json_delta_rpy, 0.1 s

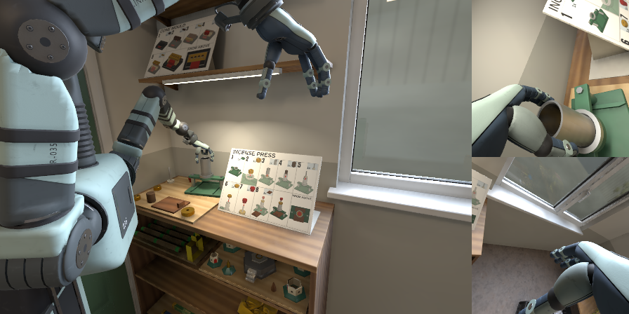R 473 -208 511, 0 0 -100, 100 0 0, 81, tips 13 -10 103, 18 89 104, 3 90 105, -11 90 102. L 379 572 189, 0 -1 -100, -99 -11 0, 65, tips 12 -1 104, 20 -78 106, 6 -78 105, -9 -35 51. Base. Camera 297 -560 507, 21 94 -26, 97 -23 -5

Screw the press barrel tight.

{"left": {"position": {"x": 1.6, "y": 0.4, "z": -0.1}, "rotation": {"roll": 0.1, "pitch": 0.3, "yaw": 11.0}, "index": {"index_x": 0.0, "index_y": 1.2, "index_z": 0.1}}}
